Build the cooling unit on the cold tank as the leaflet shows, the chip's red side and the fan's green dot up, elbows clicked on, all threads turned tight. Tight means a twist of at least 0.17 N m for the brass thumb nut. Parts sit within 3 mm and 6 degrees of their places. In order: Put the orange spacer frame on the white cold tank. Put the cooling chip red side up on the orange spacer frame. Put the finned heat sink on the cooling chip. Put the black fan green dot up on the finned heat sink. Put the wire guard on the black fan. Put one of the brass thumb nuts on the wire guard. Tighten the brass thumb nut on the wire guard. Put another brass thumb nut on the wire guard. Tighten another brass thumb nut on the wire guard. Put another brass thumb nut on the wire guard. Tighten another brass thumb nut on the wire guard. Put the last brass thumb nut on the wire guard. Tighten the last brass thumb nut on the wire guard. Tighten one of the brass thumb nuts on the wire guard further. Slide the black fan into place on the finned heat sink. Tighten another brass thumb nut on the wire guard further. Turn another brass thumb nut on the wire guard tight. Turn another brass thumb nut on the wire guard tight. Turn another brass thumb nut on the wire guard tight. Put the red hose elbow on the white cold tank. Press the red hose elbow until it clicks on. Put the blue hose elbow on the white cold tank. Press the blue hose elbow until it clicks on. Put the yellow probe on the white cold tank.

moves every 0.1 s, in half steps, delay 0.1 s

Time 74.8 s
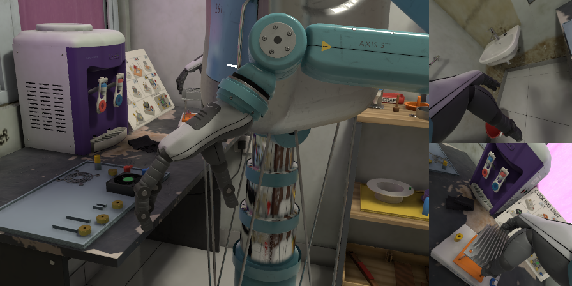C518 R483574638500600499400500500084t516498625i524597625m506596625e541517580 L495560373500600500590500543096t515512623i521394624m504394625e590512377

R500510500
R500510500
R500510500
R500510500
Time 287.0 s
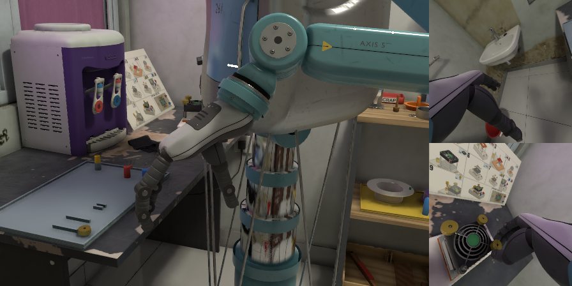C518 R495579644500600499474501597017t513531624i523564625m507562624e523540554 L495560373500600500590500543096t515512623i521394624m504394625e590511377

R494500501502604499500
R494500501500604500500
R494500501500604500500
R495500503499602498500
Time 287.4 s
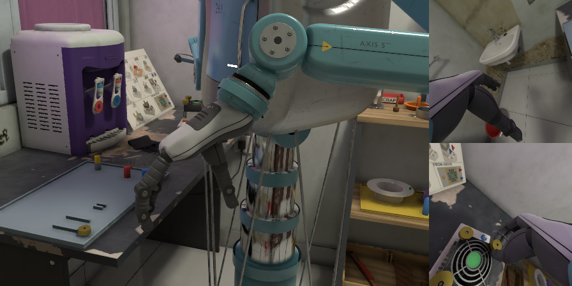C518 R495579644499600500548501588017t513531624i524564625m507562624e498545551 L495560373500600500590500543096t515512623i521394624m504394625e590511377

R495500503499602498500t506511497m499496499
R495500503499604498500
R496500505499604498500
R498500504499604498500
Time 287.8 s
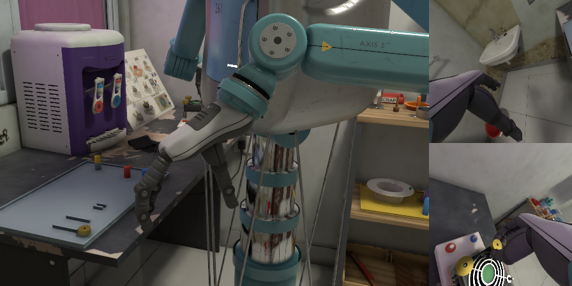C518 R494579644499600500595501531017t514531624i524564625m506562625e477538560 L495560373500600500590500543096t515512623i521394624m504394625e590511377

R498500504499604498500
R500500504499604498500
R500500504499600498500
R500500504499586498500
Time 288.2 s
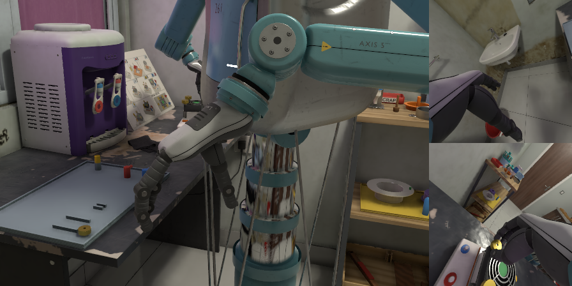C518 R494580644500600500590500456017t515530624i524564625m506561624e470525580 L495560373500600500590500543096t515512623i521394624m504394625e590511377

R499498503500566500500
R501498502500538500500
hold
hold
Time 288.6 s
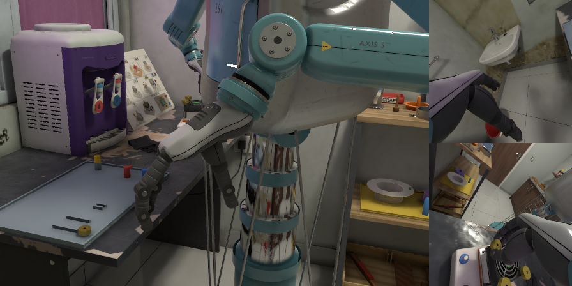C518 R494580644500600500565500424017t515530624i524564625m506561625e475514593 L495560373500600500590500543096t515512623i521394624m504394625e590511377

hold
R502500503500498500500t502506498i499497499m500499499
R503500505500494500500t499500500i500499500m500500501
R503498505500484500500t500499500i500501500m500501500
R502500503500472500500t501498500i500502500m500502500
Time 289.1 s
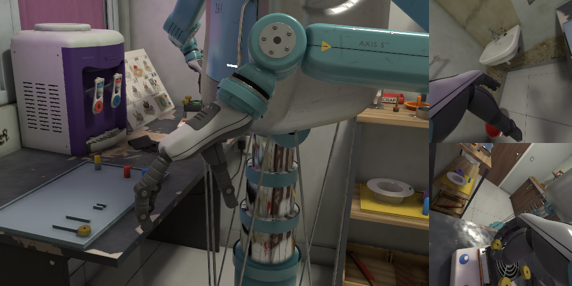C518 R494580644500600500566500425018t514530624i524564625m505562625e475514593 L495560373500600500590500543096t515512623i521394624m504394625e590511377

R504500502500448500500t501498500i500503500m500502499
R501500502500424500500i500502500
R497500499500406500500
R496500498500396500500
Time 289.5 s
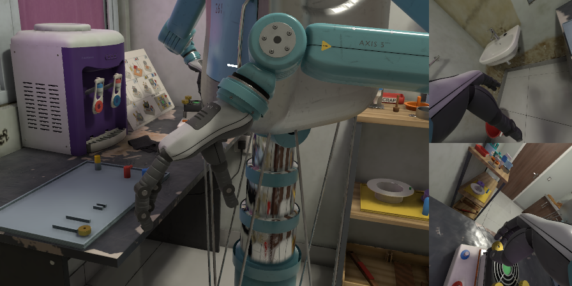C518 R495580645500600500589500454023t515527624i524567625m505564625e471522584 L495560373500600500590500543096t515512623i521394624m504394625e590511377

R497500499500392500500
R498498501500390500500m500501500
R500498500500390500500e562556417
R502500499500390500500m500501500
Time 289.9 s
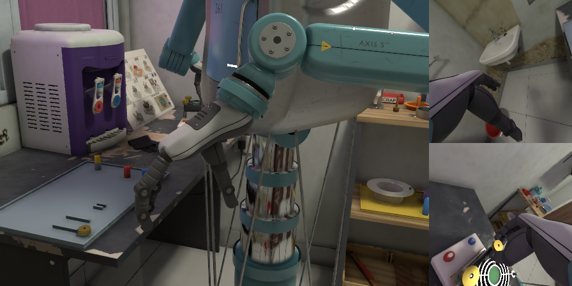C518 R494580644500600500595500530024t515527624i524567625m505565624e474536563 L495560373500600500590500543096t515512623i521394624m504394625e590511377

R503500501500390500500
R501500502500392500500
R503500501500392500500
R503500501501390502500t500499500m501501500
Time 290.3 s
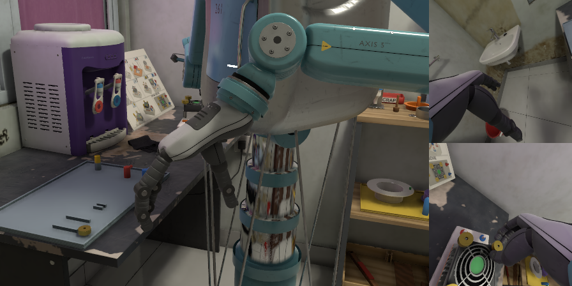C518 R494580644501600500543500590024t515527624i524567625m505566624e493544551 L495560373500600500590500543096t515512623i521394624m504394625e590511377

R504500502499390503500m501501501
R504500502498392501500
R504500502498392501500
R504500502499390503500e589446567
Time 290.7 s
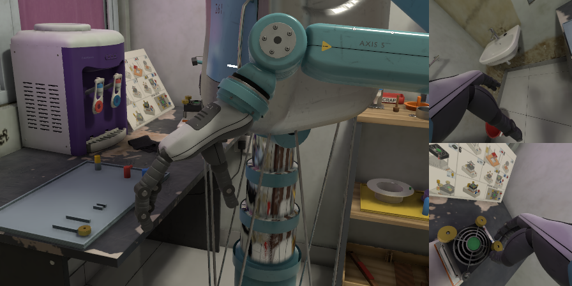C518 R494580644501600500464500593026t515526624i524567625m506567625e520541553 L495560373500600500590500543096t515512623i521394624m504394625e590511377

R502498503499390503500
R502498503498390501500e528444591
R502498503498390501500
R500496504498390501500
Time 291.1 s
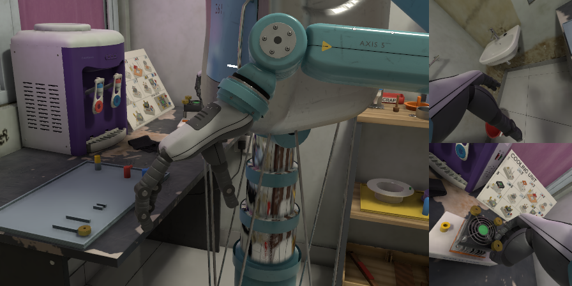C518 R494580644501600501408501539026t515526624i524567625m506567625e534530569 L495560373500600500590500543096t515512623i521394624m504394625e590511377

R499496503498390501500
R498498501500394500500
R498498501500408500500
R500498500500428500500
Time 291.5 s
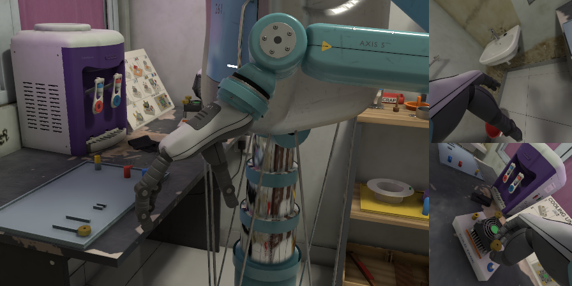C518 R494579645500600500408500460026t515526624i524567625m506567625e527516591 L495560373500600500590500543096t515512623i521394624m504394625e590511377

R502498499500460500500
hold
hold
hold
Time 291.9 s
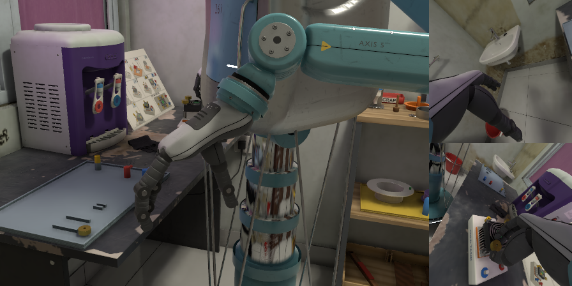C518 R494579644499600500427500432026t515526624i524567625m506567625e518510598 L495560373500600500590500543096t515512623i521394624m504394625e590511377

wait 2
R498500501500502500500t501504500i500495500m500495500
R498502501500504500500
R498500501500508500500i500495500m500494500
R500500500500514500500t500499501i499499500m500499500
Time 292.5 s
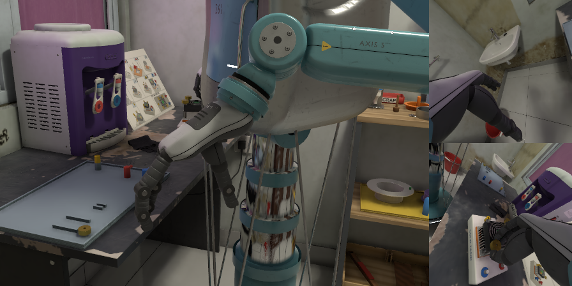C518 R494579645500600500425500433020t515528624i524564626m506564626e518510598 L495560373500600500590500543096t515512623i521394624m504394625e590511377

R500500500500530500500t500504499i499497499m500498499
R500502500500550500500t501510497i499495498m500497498
R500502500500572500500t501513496i499494498m500495497
R499500498500592500500t502512497i499494498e551560415
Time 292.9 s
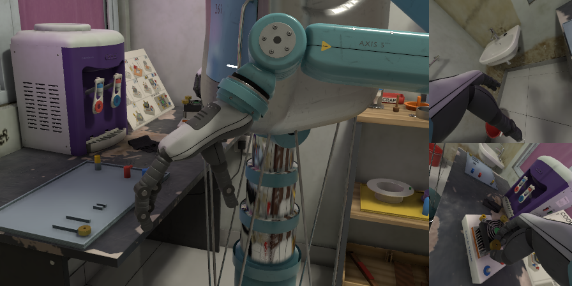C518 R494579645500600500413500452018t514529624i524563625m506562625e524514593 L495560373500600500590500543096t515512623i521394624m504394625e590511377

R499500498500602500500t502512497i499493498m500495498
R499500498500602500500
R499500498501602502500t503513497
R497500499501604502500e492554411
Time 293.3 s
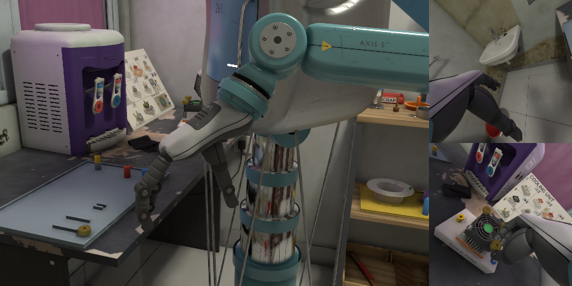C518 R494579645501600500402501520017t513529624i524562625m507561624e534526575 L495560373500600500590500543096t515512623i521394624m504394625e590511377

R497502499501604502500
R494502499500602500500e447552429
R494500499500602500500
R496500500500604500500t505513497
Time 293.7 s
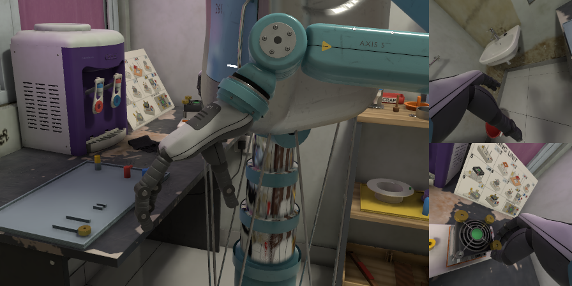C518 R495579644500600500443500582017t513529624i524562625m507561624e529537558 L495560373500600500590500543096t515512623i521394624m504394625e590511377

R496502500500604500500e382536469
R496500500500604500500
R494500501499604498500
R494500501499604498500
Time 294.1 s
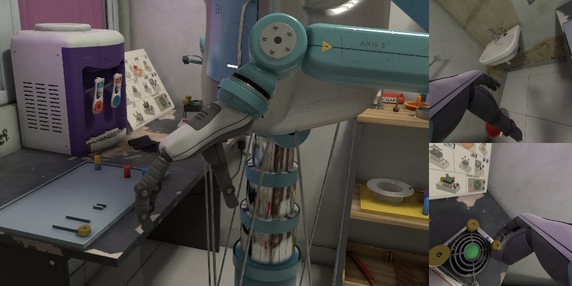C518 R495579644499600500516500599017t514529624i524562625m507561625e506545550 L495560373500600500590500543096t515512623i521394624m504394625e590511377

R494500501499602498500
R494500501499602498500
R495500503499604498500t505513496
R495500503499604498500e435452578
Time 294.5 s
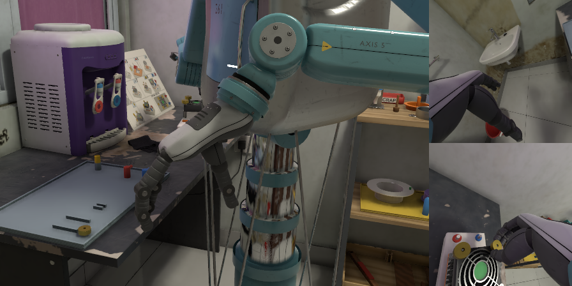C518 R495580644499600500579501561017t514530624i524562625m507561625e483541556 L495560373500600500590500543096t515512623i521394624m504394625e590511377

R495500503499604498500
R498500504497602499500
R498500504497602499500
R498500504499600498500
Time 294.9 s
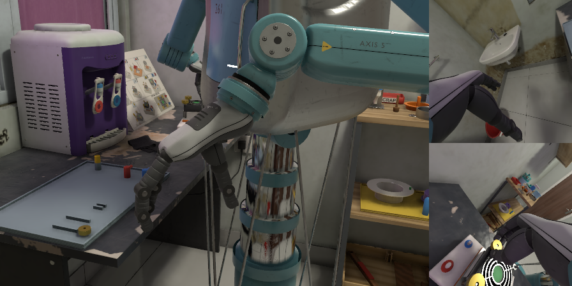C518 R494580644500600501599501489017t515530624i524562625m507561625e471530573 L495560373500600500590500543096t515512623i521394624m504394625e590511377

R498498504499586498500
R498498504498566501500
R498498504498538501500
hold
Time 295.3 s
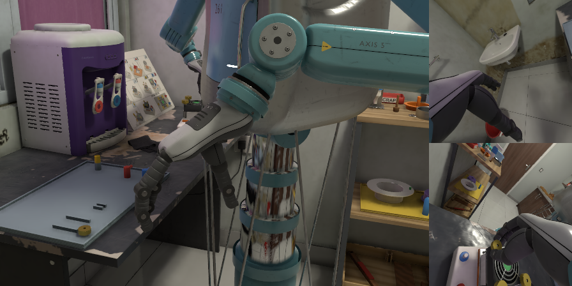C518 R494580644500600500573500432017t515530624i524562625m507561624e474517590 L495560373500600500590500543096t515512623i521394624m504394625e590511377

hold
hold
R500500500500500500500
hold
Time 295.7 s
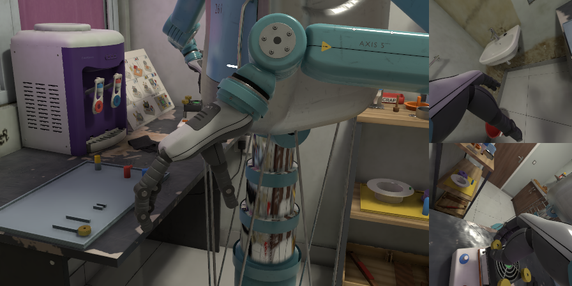C518 R494580644501600500569500428017t515530624i524562625m507561625e475516592 L495560373500600500590500543096t515512623i521394624m504394625e590511377

hold
hold
R499500503498496501500t502508498i499497499m500497499
R499498506498492501500t500501500i500499500m500499500
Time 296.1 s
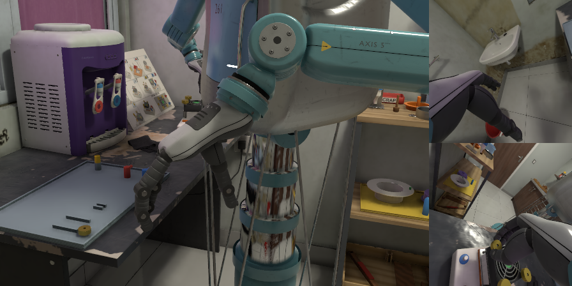C518 R494580644501600501569500427017t515530624i524562625m507561624e474516592 L495560373500600500590500543096t515512623i521394624m504394625e590511377

R499498506498484501500t500499500i500501500m500501500
R499498506500472500500t500498500i500501500m500501500
R498500504500446500500t500498500i500502500m500502500
R498500504498422501500t500498500i500502500
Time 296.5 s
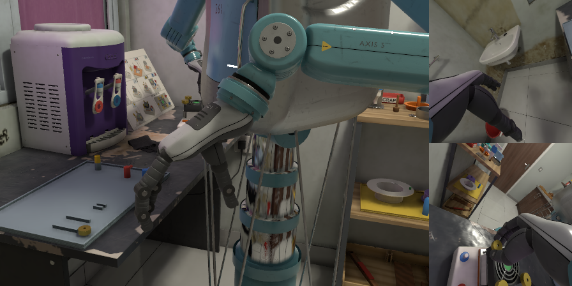C518 R494580644500600500579500439021t515528624i524564625m507564625e473518590 L495560373500600500590500543096t515512623i521394624m504394625e590511377

R497498502498406501500t500499500m500501499
R498498501500398500500m500500499
R497500499500394500500
R498500501500392500500
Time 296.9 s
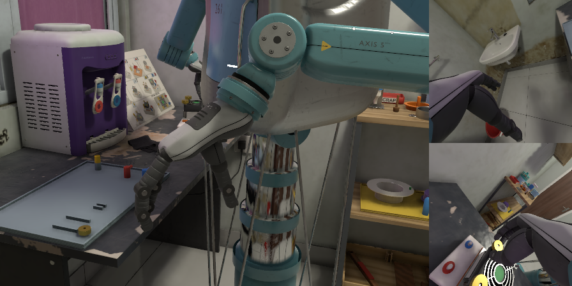C518 R494580644500600500600500504024t515527624i524565625m507566625e472531572 L495560373500600500590500543096t515512623i521394624m504394625e590511377

R500498500500392500500m500498499
R500498500501392502500
R500500500501392502500e594534447
R500500500500394500500
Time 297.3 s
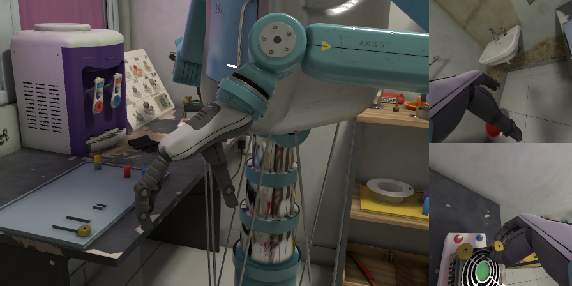C518 R494579645500600500566500575024t515527624i524565625m507565624e483542555 L495560373500600500590500543096t515512623i521394624m504394625e590511377

R500500500500394500500m500498500
R501500502500392500500
R503500501498392501500
R503500501498394501500
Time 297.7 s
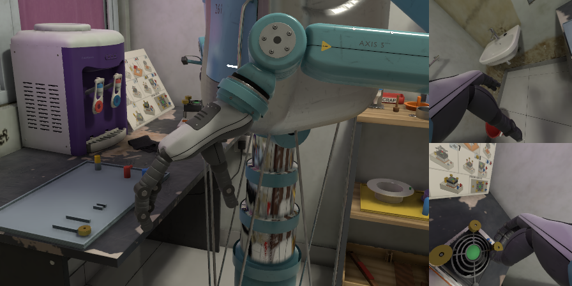C518 R493579645501600501493500600023t515526624i524565625m507564624e508544551 L495560373500600500590500543096t515512623i521394624m504394625e590511377

R503500501499394503500m500501501
R501502502498392504500e582448564
R502500503497392502500m500501500
R502500503498392501500e524444589
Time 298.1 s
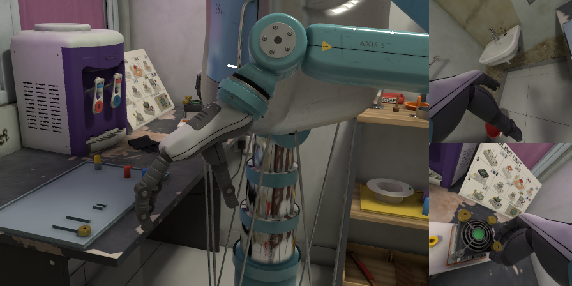C518 R494580644500600500424500565024t515526624i524565625m507564625e530536560 L495560373500600500590500543096t515512623i521394624m504394625e590511377

R501498502498392501500
R498498501498392501500
R498498501500392500500m500501500
R498498501500396500500i500501500
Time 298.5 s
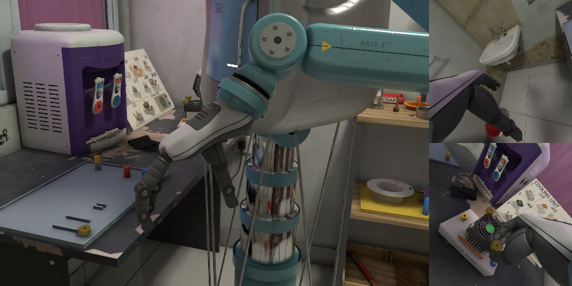C518 R494580645500600500400500491024t515526624i524565625m507565624e532523580 L495560373500600500590500543096t515512623i521394624m504394625e590511377

R498498501500410500500m500502501
R501498502500430500500
R501498502500462500500
R500500500i499501500m500501500
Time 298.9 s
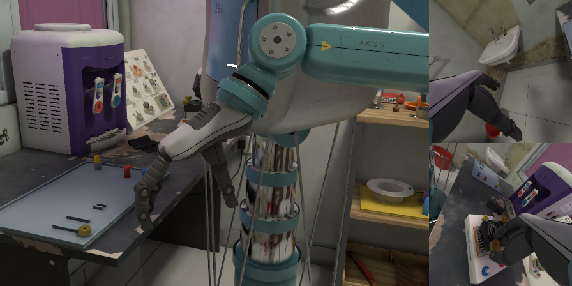C518 R494579645500600500423500437025t515526624i524566625m507566625e521511597 L495560373500600500590500543096t515512623i521394624m504394625e590511377

R502502499499498498500
hold
R498500501500500500500
hold
